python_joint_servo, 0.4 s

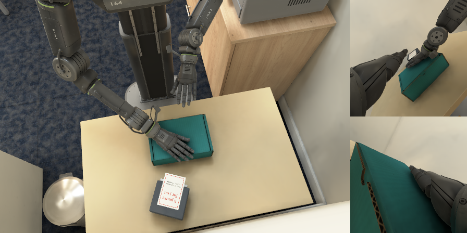R joints 17 15 -60 67 39 -2 -3, 444 54 32, 20 41 -89, 71 56 42, 25, tips 47 87 63, 23 120 82, 4 129 86, -14 121 82, -33 103 73. L joints -41 26 -29 127 -43 -28 53, 273 100 144, 36 -15 -92, -90 22 -38, 26, tips 47 -87 62, 22 -121 81, 4 -130 84, -14 -122 81, -34 -103 72. Torso joints 880. Base. Camera 753 21 1051, -39 4 -92, 17 98 -3
right.servo_j([0.292, 0.254, -1.052, 1.167, 0.672, -0.037, -0.048])
right.gripper.move(0.025)
right.move_thumb(0.047, 0.087, 0.063)
right.move_index(0.023, 0.120, 0.082)
right.move_middle(0.004, 0.129, 0.086)
right.move_ring(-0.014, 0.121, 0.082)
right.move_little(-0.033, 0.103, 0.073)
left.servo_j([-0.709, 0.458, -0.501, 2.212, -0.745, -0.495, 0.928])
left.gripper.move(0.026)
left.move_thumb(0.047, -0.087, 0.062)
left.move_index(0.022, -0.121, 0.081)
left.move_middle(0.004, -0.130, 0.084)
left.move_ring(-0.014, -0.122, 0.081)
left.move_little(-0.034, -0.103, 0.072)
torso.move(0.880)
base.move(0.000, 0.000, 0.000)

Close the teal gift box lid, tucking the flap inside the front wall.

right.servo_j([0.293, 0.242, -1.079, 1.109, 0.656, 0.089, -0.076])
right.move_middle(0.004, 0.128, 0.085)
right.move_ring(-0.015, 0.121, 0.082)
right.move_little(-0.033, 0.102, 0.073)
left.servo_j([-0.693, 0.487, -0.509, 2.248, -0.704, -0.533, 0.910])
left.gripper.move(0.025)
left.move_middle(0.004, -0.129, 0.086)
left.move_ring(-0.015, -0.122, 0.082)
torso.move(0.879)
